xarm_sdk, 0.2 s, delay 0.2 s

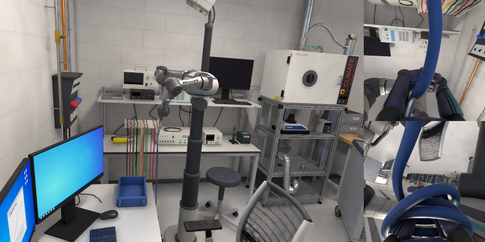R 185 77 1487, -53 66 -54, -57 -75 -34, 0, tips 0 23 79, 8 -17 87, -8 -17 88. L 276 -20 1373, 0 -100 -9, 100 0 1, 0, tips 0 -17 72, 8 12 69, -8 12 69. Camera 500 1701 1756, -21 -94 -26, -98 20 8
right.set_servo_cartesian([185.2, 76.6, 1486.9, -147.4, 50.5, -11.2])
right.set_gripper_position(0)
right.move_thumb(0.0, 23.1, 79.4)
right.move_index(7.6, -17.4, 87.0)
right.move_middle(-7.6, -16.8, 87.8)
left.set_servo_cartesian([276.4, -19.9, 1373.4, 173.8, 85.0, 83.7])
left.set_gripper_position(0)
left.move_thumb(0.0, -16.6, 72.1)
left.move_index(7.6, 12.0, 69.2)
left.move_middle(-7.6, 12.0, 69.2)

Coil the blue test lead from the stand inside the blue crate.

right.set_servo_cartesian([185.0, 76.6, 1487.1, -147.4, 50.4, -11.2])
right.move_thumb(0.0, 24.9, 77.3)
right.move_index(7.6, -27.4, 76.6)
right.move_middle(-7.6, -27.8, 75.4)
left.set_servo_cartesian([276.4, -20.1, 1373.4, 174.0, 85.0, 83.8])
left.move_thumb(0.0, -18.6, 69.7)
left.move_index(7.6, 14.5, 63.9)
left.move_middle(-7.6, 14.5, 63.9)
